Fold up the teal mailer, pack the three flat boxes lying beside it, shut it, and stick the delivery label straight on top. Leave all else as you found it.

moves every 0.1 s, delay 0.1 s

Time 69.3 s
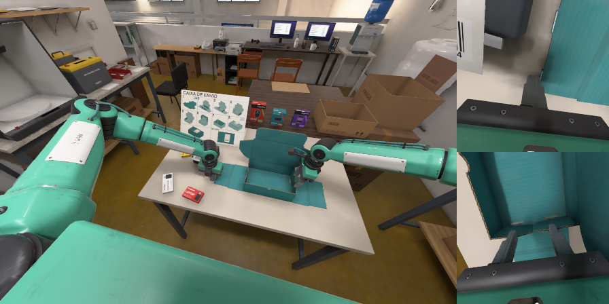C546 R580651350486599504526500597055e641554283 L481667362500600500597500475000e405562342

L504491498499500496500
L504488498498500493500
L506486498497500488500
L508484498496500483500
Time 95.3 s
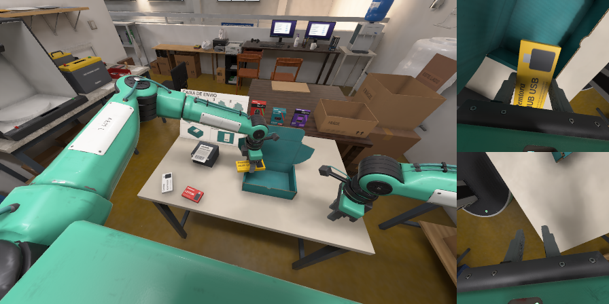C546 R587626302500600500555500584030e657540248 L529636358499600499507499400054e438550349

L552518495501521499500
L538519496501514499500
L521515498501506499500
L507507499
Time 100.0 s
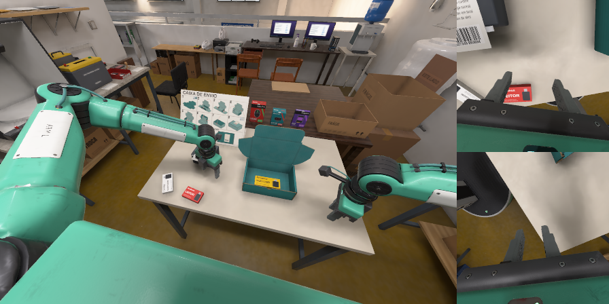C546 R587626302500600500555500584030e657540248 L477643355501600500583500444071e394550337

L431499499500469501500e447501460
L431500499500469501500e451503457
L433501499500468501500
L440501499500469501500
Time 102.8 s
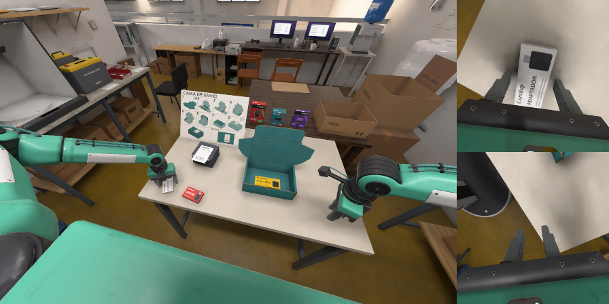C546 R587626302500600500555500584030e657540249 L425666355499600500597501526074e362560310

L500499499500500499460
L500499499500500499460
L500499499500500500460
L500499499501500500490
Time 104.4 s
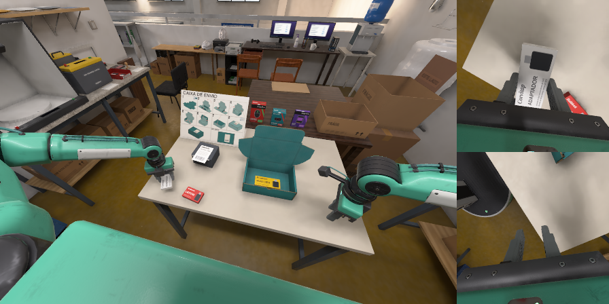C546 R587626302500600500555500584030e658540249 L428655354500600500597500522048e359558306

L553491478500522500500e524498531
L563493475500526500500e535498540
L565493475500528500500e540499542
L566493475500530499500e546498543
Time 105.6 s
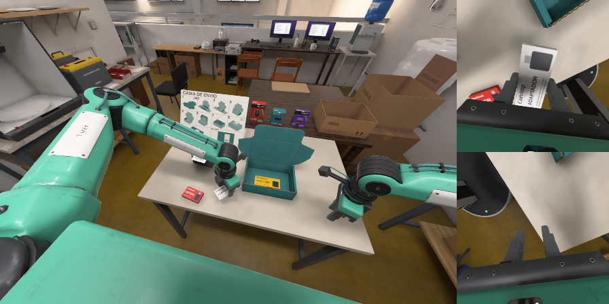C546 R587626302500600500555500584030e657540249 L503646335499600500552500415048e415556346

L565494512500527499500e562503508
L565493520500527499500e559503503
L562494526500527499500e556504500
L557495533501527499500
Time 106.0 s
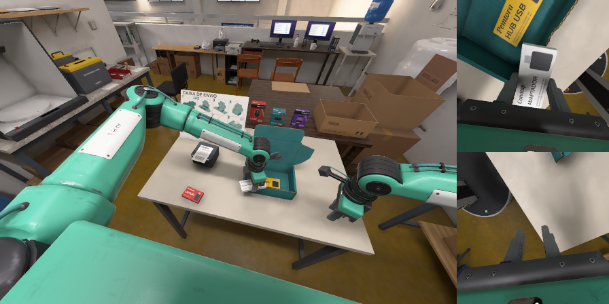C546 R587626302500600500555500584030e657540249 L530644341499600499515499401048e441556349

L550497537501525499500
L536502531501519499500
L520508521501512499500
L507506510501506499500
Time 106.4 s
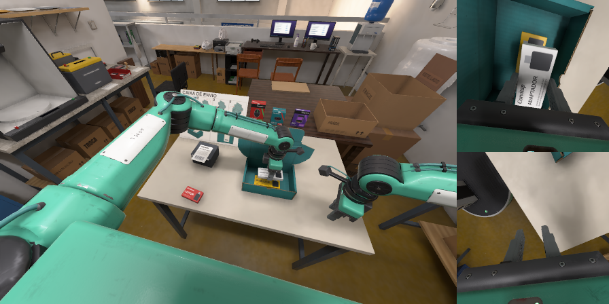C546 R587626302500600500555500584030e656540249 L550644355500600500481500402048e461560347

L500502503
hold
hold
L498500500
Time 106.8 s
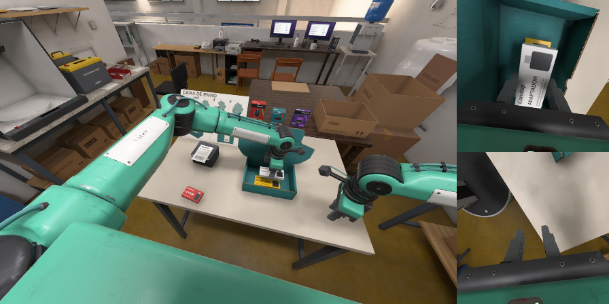C546 R587625302500600500555500584030e657540249 L551645356500600500479500402048e462561347

hold
hold
L497499500
L497499500
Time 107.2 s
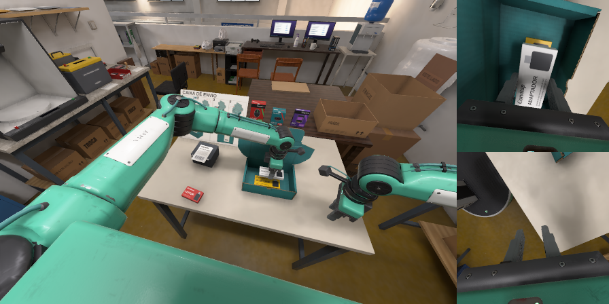C546 R587626302500600500555500584030e657540249 L551645356500600500479500402048e462561347

hold
hold
L498514499
L498527498e506516497
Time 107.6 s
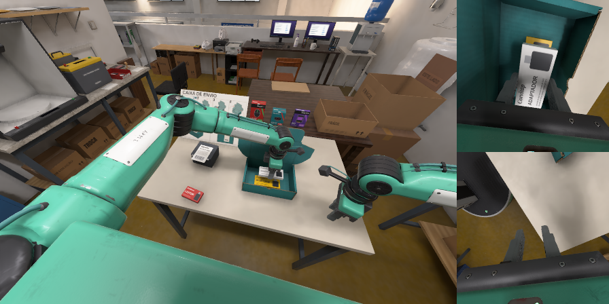C546 R587626302500600500555500584030e657540249 L550647356500600500479500402048e462562347

L498532497e507518497
L498526498e506515497
L498519498
L499509499
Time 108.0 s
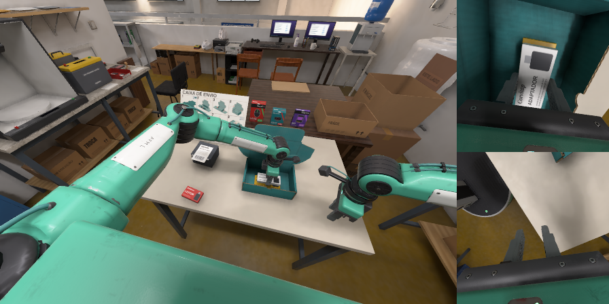C546 R587626302500600500555500584030e657540249 L550659355500600500479500402048e464569345

L498507499
L498506499500500500517
hold
hold
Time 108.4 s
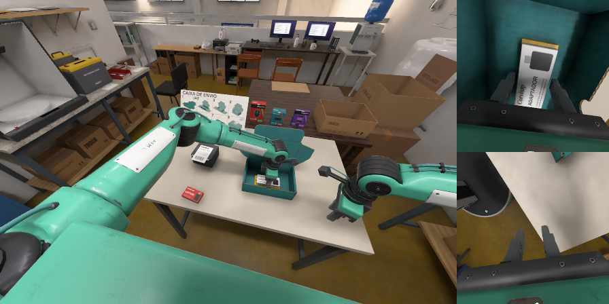C546 R587626302500600500555500584030e657540249 L550662356500600500479500402065e464570345

hold
L499499499
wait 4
L499498498
hold
L499498499
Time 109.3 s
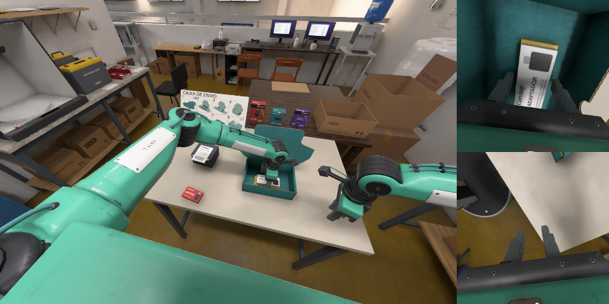C546 R587626302500600500555500584030e657540249 L550662355500600500479500402065e464571345

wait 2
L499485499
L498469499
L492455499e488474506
Re500500501 L481453496e478469507
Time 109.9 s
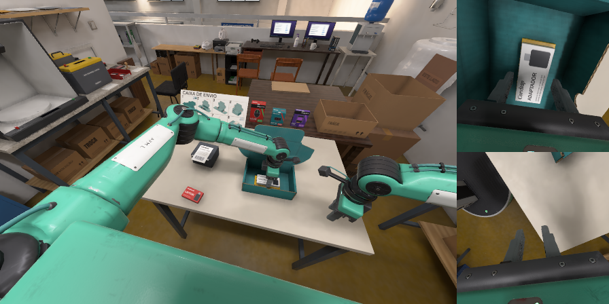C546 R587626302500600500555500584030e657540248 L550653355500600500479500402065e461564347

Re500497502 L460467492500502500500e461475507
L442485490500504500505e446483507
L431499488499505500500e438493504
L430500487499505500500e437494499
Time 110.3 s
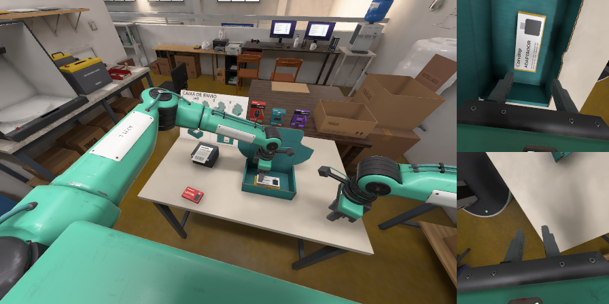C546 R587626302500600500555500584030e657540249 L532642352500600501476501403070e440555349

L431500487500505500500e439492495
L431501486500505501504
L431501486499504501500
L430501487499504500500
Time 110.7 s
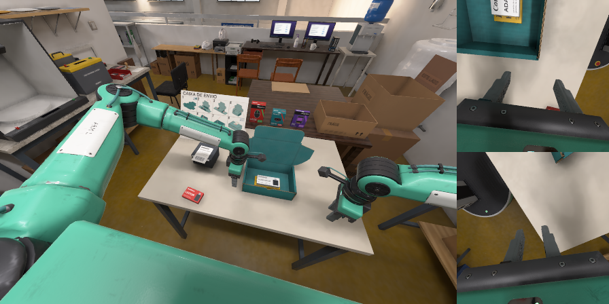C546 R587627302500600500555500584030e657540249 L507644348500600501470501405074e421554347

L431501487499504500500e437495476
L431501487500505501505
L434502487500505501500
L439504488500505500500
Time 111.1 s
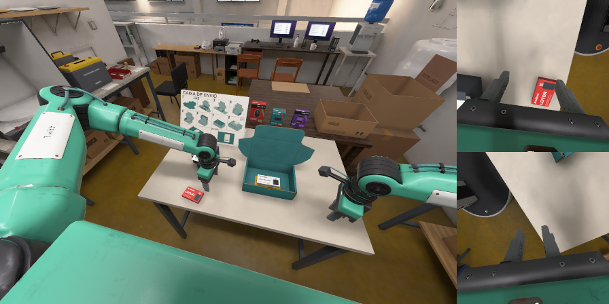C546 R587626302500600500555500584030e657540249 L479643343500600500464500407079e394551337

L455516491
L474524494e486508489
L489519497e499505499
L498506500500500501500e503503502
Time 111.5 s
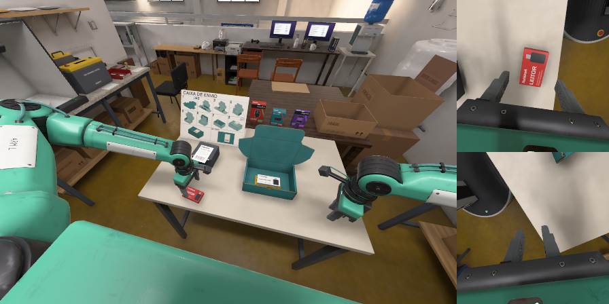C546 R588626302500600500555500584030e658540249 L460649339501600500460501408079e378554326

hold
hold
hold
hold
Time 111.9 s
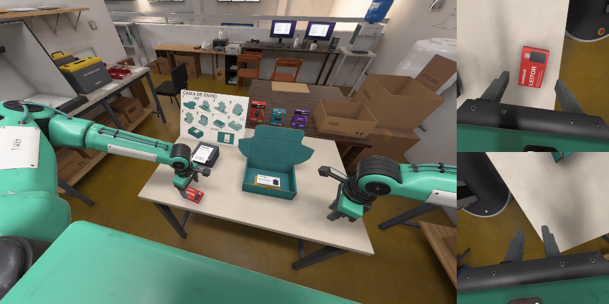C546 R587626302500600500555500584030e657540249 L459651339500600500460500408079e377555326

L499513499
L498527499500501500500
L498531499
L499526499
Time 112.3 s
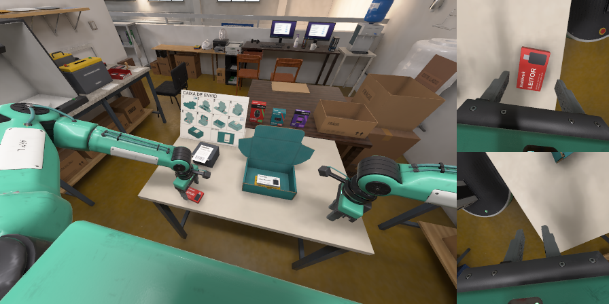C546 R587626302500600500555500584030e657540249 L459657339500600500459500409079e378557327

L499519499
L499513499
L500506499
hold
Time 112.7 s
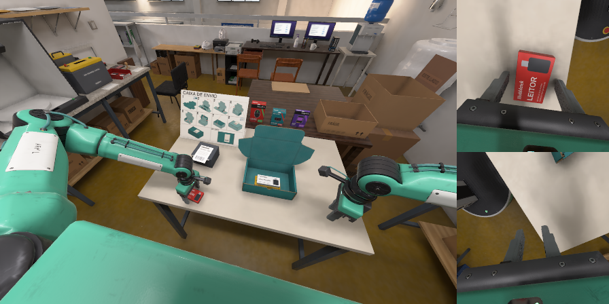C546 R587626302500600500555500584030e657540249 L459666339500600500459500409079e380562328

hold
L500499499500500500460
L500499499500500500460
L499499499500500500460
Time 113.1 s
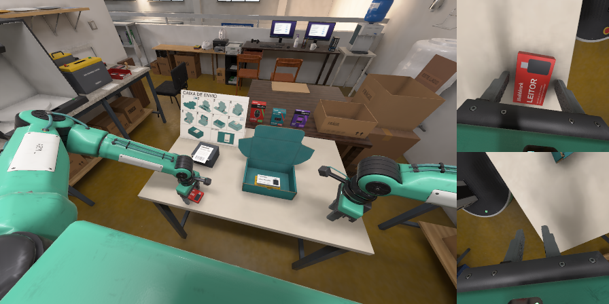C546 R587626302500600500555500584030e657540249 L459666339500600500459500409074e381562328

L499499499500500500460
L500498499500500500490
L500490500500500500490
L500481500500500500490
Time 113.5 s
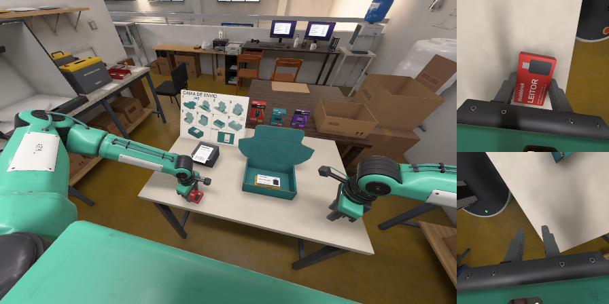C546 R587626302500600500555500584030e657540249 L459666339500600500459500409053e380562328

L500476499
L500476499
L500485499
hold
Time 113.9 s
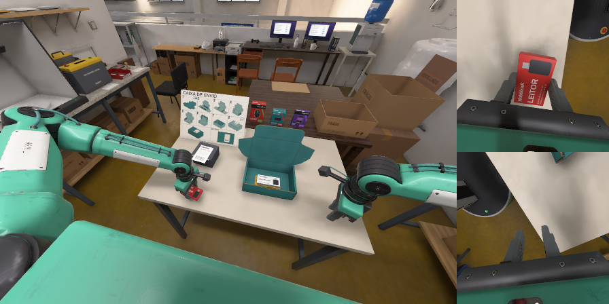C546 R587626302500600500555500584030e657540249 L459658339500600500459500409053e378559327

L500499499
hold
hold
hold
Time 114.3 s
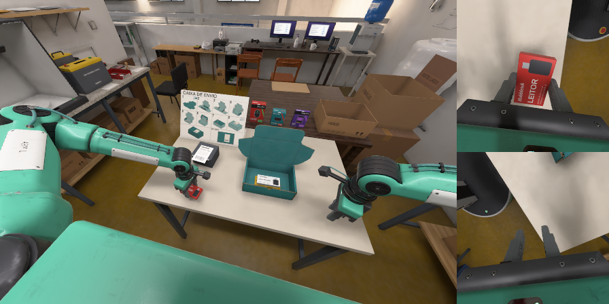C546 R587626302500600500555500584030e657540249 L459656339500600500459500409053e378558326

hold
hold
L500500499
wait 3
L510489501500499500500
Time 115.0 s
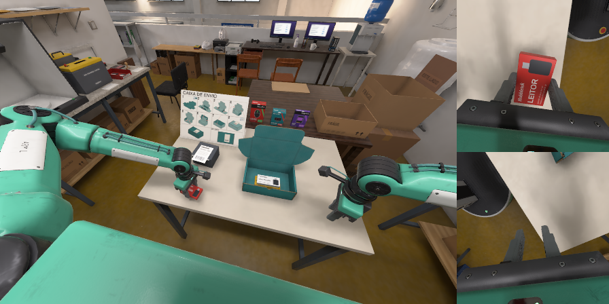C546 R587626302500600500555500584030e657540249 L459656339500600500459500409053e378558327

L523479504500498500500
L540474507500497500500
L554475509500496500500
L561477510500496500500e553493531
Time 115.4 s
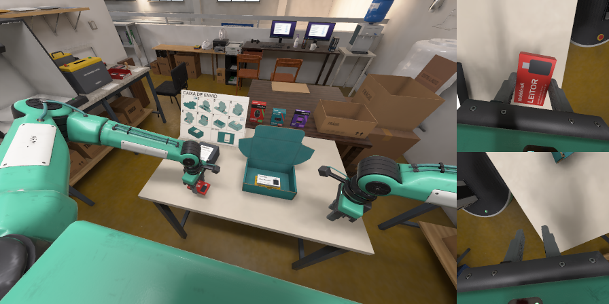C546 R587626302500600500555500584030e657540249 L474647342500600500463500407053e389555335

L564479510500496500500e557492529
L564482510501496499500e561494525
L565485510501496499500
L565490511500496499500
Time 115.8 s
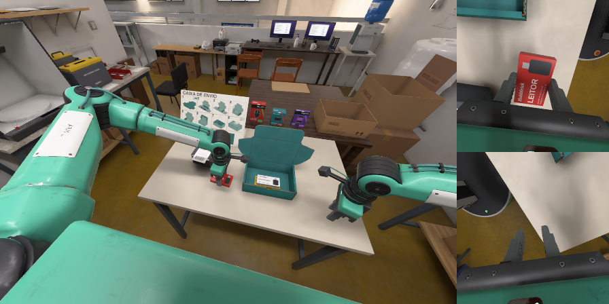C546 R587627302500600500555500584030e657540249 L497641346500600500468500405053e407553343

L565494511500496500500
L566498511501495500500e565507509
L566501511501495499500e565508505
L564505511501496499500e564510500
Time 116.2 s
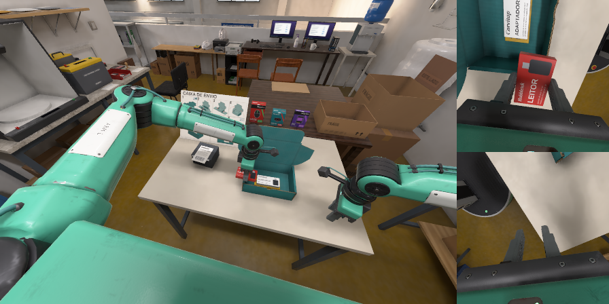C546 R587627302500600500555500584030e657540249 L525639351499600499474499403053e434555349

L559509510501497499500e560515495
Re500499502 L546514508501497499500e548517494
L530517505
L513514503
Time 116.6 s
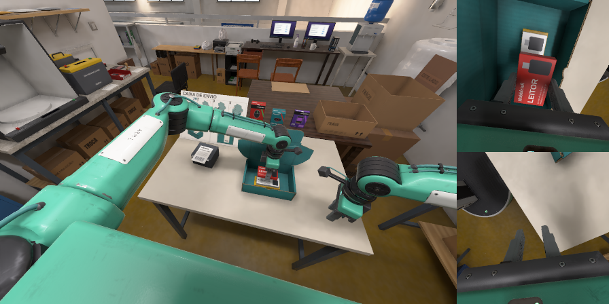C546 R587627302500600500555500584030e656539249 L548644355500600500479499402053e457560348

L503503502
hold
L498499499
L499499499500499500500
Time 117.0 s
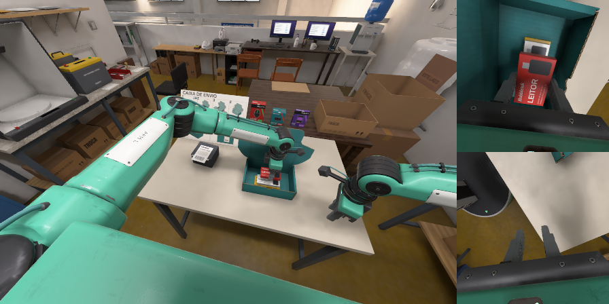C546 R587626302500600500555500584030e657540249 L551645355500600500479500402053e462562347

hold
L498505500
L498515499
L498521499
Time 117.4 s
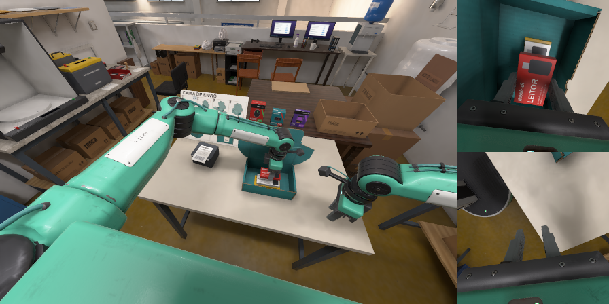C546 R587626302500600500555500584030e657540249 L550648356500600500480500402053e462564347

L498521499
L498516499
L499511499
L499506499
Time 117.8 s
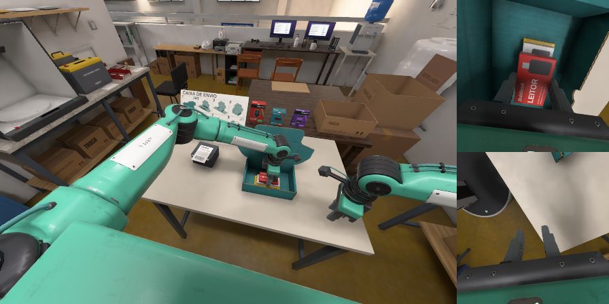C546 R587626302500600500555500584030e657540249 L550655355500600500480500402053e463568346

L499506499e506502499
L498505499500500500517e504501499
hold
hold
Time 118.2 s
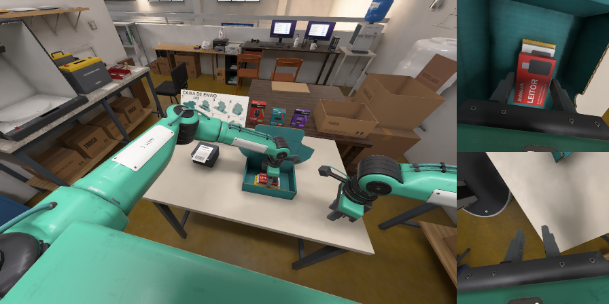C546 R587626302500600500555500584030e657540249 L550658355500600500480500402070e464569346

hold
hold
hold
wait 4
R490489509500498500500 L498485500
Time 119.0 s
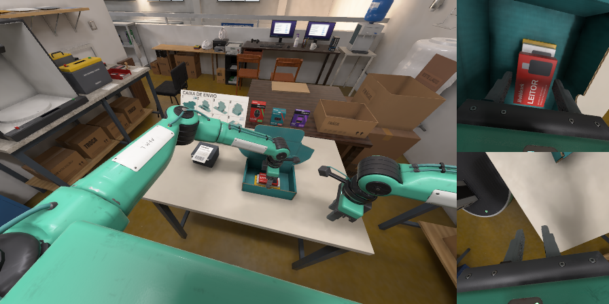C546 R587626302500600500555500584030e657540249 L550658355500600500480500402070e464569346

R480479521500497500505 L497471500
R471471533500495500500 L493458501500500499500
R467469540500494500500e474477545 L486453502499500497493e478474506
R466468545501494500500 L471453506498500494500
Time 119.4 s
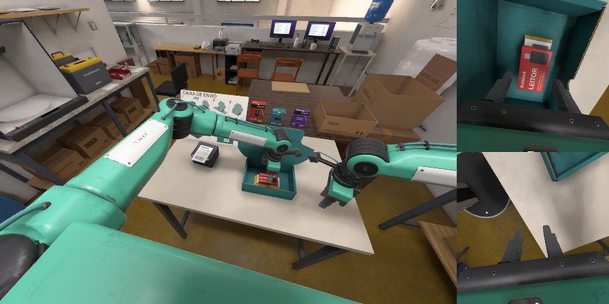C546 R579617312500600500550500586035e652535258 L548645356501600500480500402070e460564347

R467469547501495500505 L458458508498500491487
R467471549500495500500 L452461512498499489500
R468474551500494500503e465488541 L453462515497500488494e431490497
R470477553501494500500e463491539 L455463520497500487500e435492492
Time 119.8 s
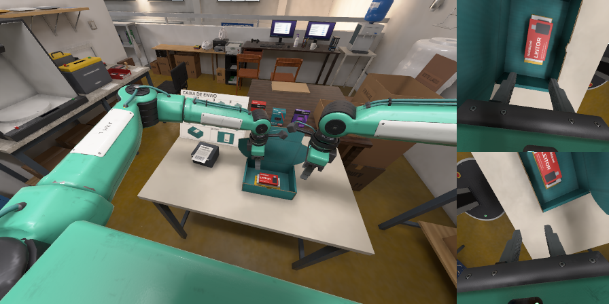C546 R565605332500600500543500590043e640527276 L532628360515599498480500402050e438555349

R473478554501494500504e462495537 L456464525497500487495e440496489
R473481555501493500500e460500537 L460465531497500489500
R474483557501493500503e458502536 L465467537497500490495
R476486558501493500500e455505535 L473474541498500490500
